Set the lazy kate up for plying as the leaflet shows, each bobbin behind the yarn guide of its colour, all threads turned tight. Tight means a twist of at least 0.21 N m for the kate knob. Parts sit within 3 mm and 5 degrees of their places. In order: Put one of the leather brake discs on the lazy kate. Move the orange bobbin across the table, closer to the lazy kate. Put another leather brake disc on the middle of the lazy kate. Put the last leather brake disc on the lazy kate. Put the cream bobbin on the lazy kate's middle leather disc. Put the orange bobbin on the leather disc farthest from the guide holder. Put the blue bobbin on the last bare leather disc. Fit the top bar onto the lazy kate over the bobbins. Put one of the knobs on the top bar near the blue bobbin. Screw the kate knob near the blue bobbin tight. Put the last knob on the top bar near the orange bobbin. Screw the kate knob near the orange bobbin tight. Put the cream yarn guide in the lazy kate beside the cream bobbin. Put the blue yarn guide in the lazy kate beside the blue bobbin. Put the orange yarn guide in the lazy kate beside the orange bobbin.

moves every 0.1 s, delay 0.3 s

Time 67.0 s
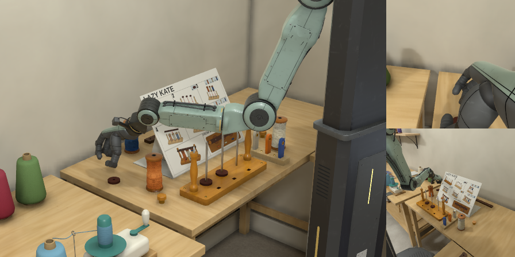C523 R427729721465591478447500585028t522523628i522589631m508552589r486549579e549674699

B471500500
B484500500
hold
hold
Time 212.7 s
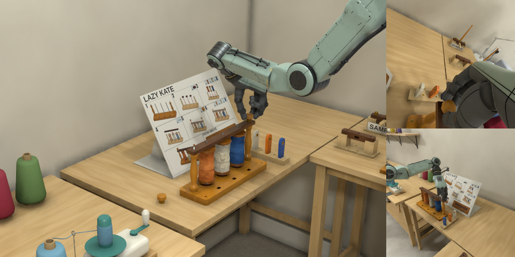C523 R547700761500600501593500538018t514536648i531572649m508575649r487550570e581640683

R501500499500512500500t512535486r500501499
R501499499499512500500
hold
Rt515535486m500482492
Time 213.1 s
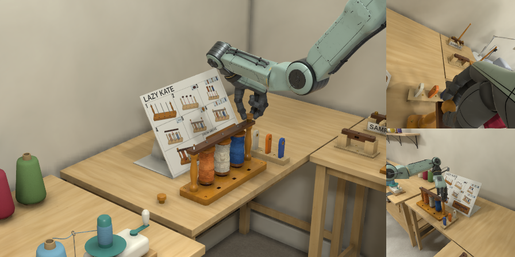C523 R547700761500600501594500533018t514537648i531572649m507575649r487551568e580639684

hold
Rt515533488m500483493
Rt507517496i498492498m499492497
Rt499500500i499500500m499500500
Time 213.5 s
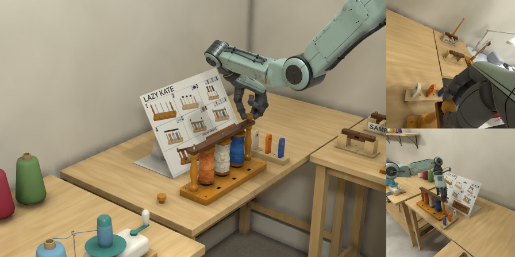C523 R547700761500600500597500526018t514537648i532572649m508575649r487551567e578637686

Rt499500500i500501500
R501500499t500500499m500501500
Rt500500499i500500499
Ri500501500m500502500
Rt501496500i500505500m500505500r500499501
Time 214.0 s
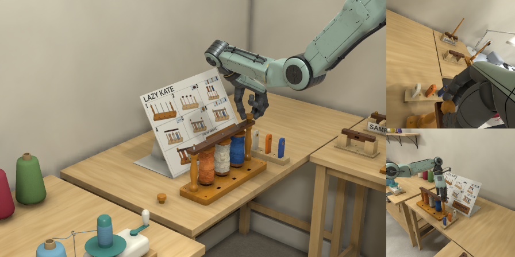C523 R547700761500600500597500526022t513534648i532574650m507576650r487551567e578637687

Rt504494501i499509500m500506500r500498506
Rt505495501m501504500r500497508
Rt504498501i499504500m501502500r500498508
Rt502501500r500499506
Rt501501500i500499500r500500504
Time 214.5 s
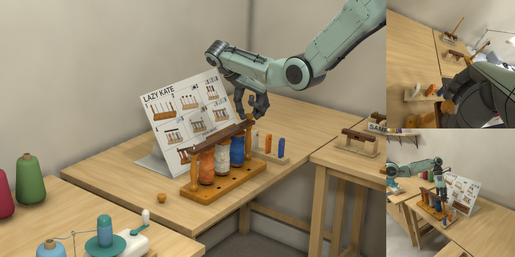C523 R548700760500600500597500525030t515531648i532579650m507580650r487550569e578637687

Rt501501500
hold
Rt501500500i500501500m500501500r500500501
R500492500t501496500i500504500m500505500
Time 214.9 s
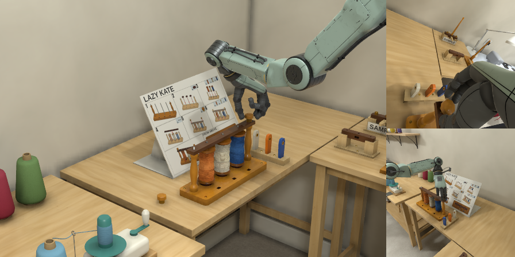C523 R548700760500600500597500525035t518529648i531583650m508582650r487548578e578637687

R500480500500499500500t500495500i500505500m500505500
R496472498500491500500t500496500
R491471495500482500500
R483480489500476500500
R473495483500474500500
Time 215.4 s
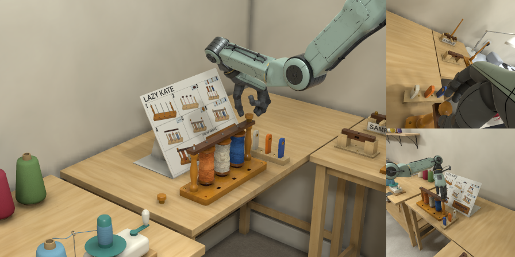C523 R547696761500600500597500526040t519526649i531586650m508586650r487548580e579637686

R465510479500474500500
R460518477500474500500
R458521476500474500500
R458522476500475500500
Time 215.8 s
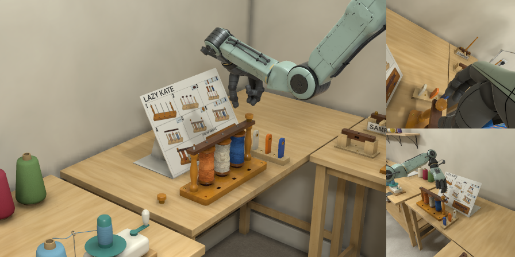C523 R540687756500600500583501556043t519525649i531588650m508587650r487548580e580642679

R458521476500475501500
R458521475500474501500
R458522475500474501500
R458521476500474501500
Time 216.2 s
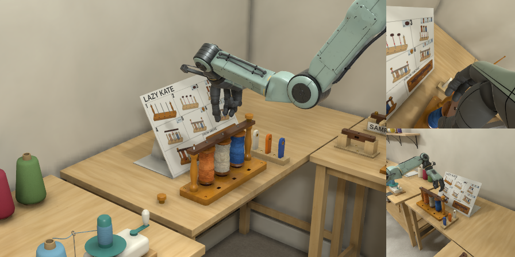C523 R522696746501600500556500583044t519525649i531588650m508587650r487548580e579645670

R458521476500474502500
R458521475500475502500
R461521472500475501500
R465521470500474501500
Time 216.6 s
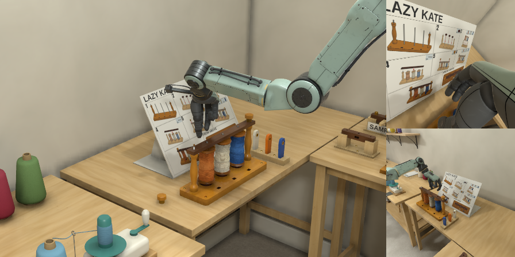C523 R504705736501600500519500598044t519525649i531588650m508587650r487548580e577646665

R471521466500474501500
R476520462499474501500
R481519459499474501500
R485519455499474502500
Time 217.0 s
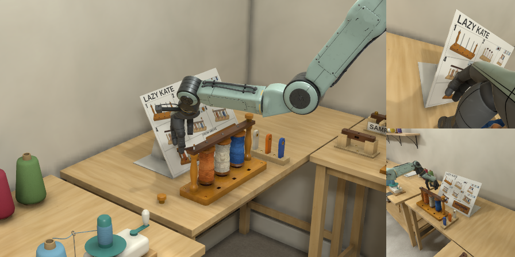C523 R486714724501600500481500598044t519525649i531588650m508587650r487548580e574645661

R488520455499475501500
R491522458500475501500
R494523469499480501500
R498524486499489501500
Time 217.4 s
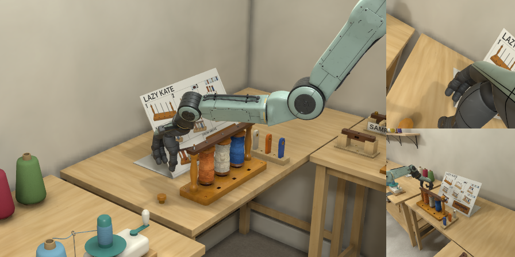C523 R477723706501600500444500583044t519525649i531588650m508587650r487548580e577647656

R499517497499495501500
hold
hold
R501500500
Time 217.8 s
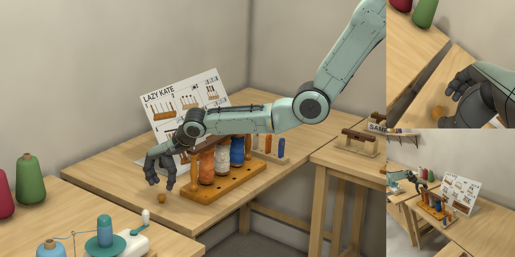C523 R474732693500600500423500564044t519525649i531588650m508587650r487548580e579648654

hold
R500505500
R500513500
R500517500
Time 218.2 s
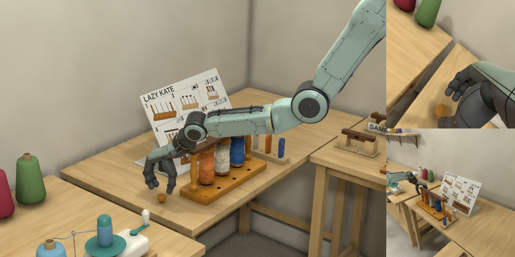C523 R474734693500600500422500563044t519525649i531588650m508587650r487548580e578648654

R500517500
R500511500
hold
hold
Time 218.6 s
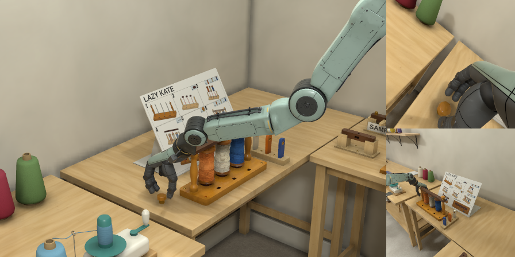C523 R474739693500600499422501563044t519525649i531588650m508587650r487548580e576647655

hold
Rt500501500
Rt500505500i500497500m500496500
Rt500506500i500496500m500495500
Ri500496500m500495500
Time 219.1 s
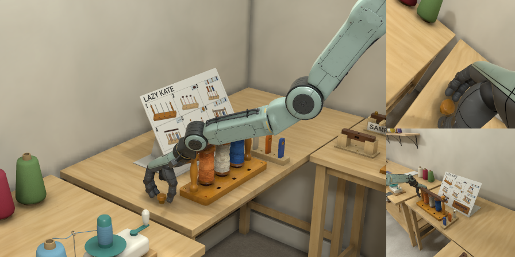C523 R474742693500600499422500563044t519525649i531588650m508587650r487548580e574646655

Rt500504500i500496500m500495500
Rt500503500i500496500m500495500
Rt500503500i500496500m500495500
Rt500504500i500496500m500495500
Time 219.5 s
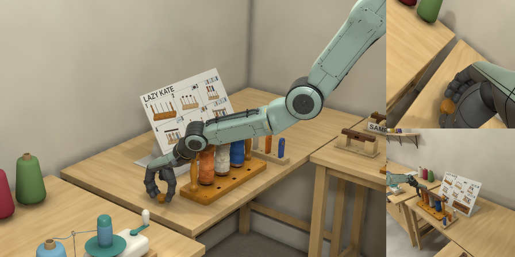C523 R474742693500600499422500563033t519531649i531584650m508582650r487548580e575646655

Rt500504500i500496500m500495500
Rt500499500i500496500m500499500
Ri500496500
Ri500495500
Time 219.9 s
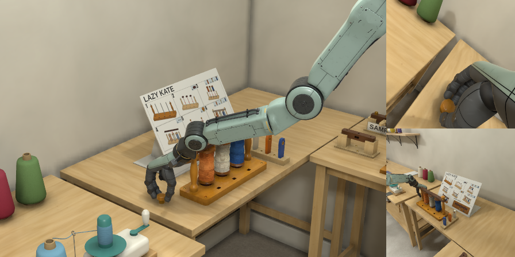C523 R474742693500600499422500563025t520534649i531579650m508577650r487548580e575646655

Rt500501500i499500500m500499500
Rt501509498i499499499m500496498r500500499
Rt501514497i499497499m500494498r500500496
R500495500501498500500t501511498m500495498
